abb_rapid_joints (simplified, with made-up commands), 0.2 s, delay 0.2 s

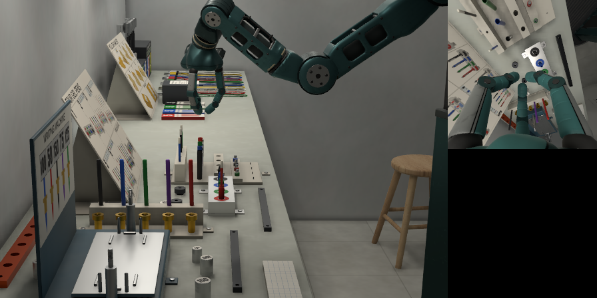R joints -65 47 83 -35 -104 -135, 355 458 209, -1 1 -100, -100 -8 1, 14, tips 0 -15 153, 13 8 153, -13 7 152. Torso joints 676. Base. Camera -1227 1226 564, 86 -45 -25, -46 -89 1
MoveAbsJ [-65.3,46.6,82.8,-34.7,-104.4,-135.3], v10, fine, tool0;
g_MoveTo 13.7;
Set_thumb [0.0,-15.2,152.7];
Set_index [13.2,7.6,152.7];
Set_middle [-13.0,7.5,152.0];
Set_torso [676.3];
Set_base [0.0,0.0,0.0];

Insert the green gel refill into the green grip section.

MoveAbsJ [-54.8,51.9,70.8,-29.5,-93.9,-139.3], v300, fine, tool0;
g_MoveTo 13.3;
Set_thumb [0.0,-14.9,152.3];
Set_index [13.3,7.1,152.7];
Set_middle [-12.6,7.6,152.0];
Set_base [0.3,0.0,0.0];
